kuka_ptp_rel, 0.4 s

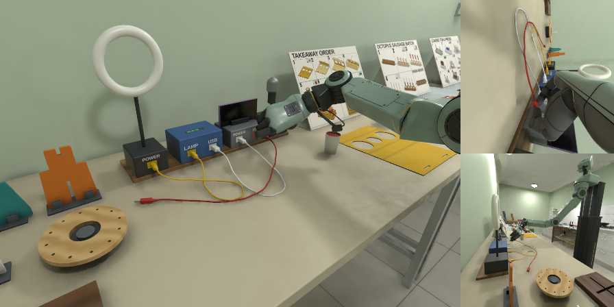R joints 16 33 60 56 -70 -131, 809 -29 48, 73 5 -68, -2 100 5, 0, tips 23 41 128, 25 68 131, 8 54 76, -13 52 67. Torso joints 650. Camera 228 492 378, 74 -50 -45, -57 -82 -1

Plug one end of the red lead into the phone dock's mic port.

PTP_REL {A1 -0.40, A2 2.72, A3 -5.96, A4 0.96, A5 2.14, A6 -2.65}
GRIP(0.0)
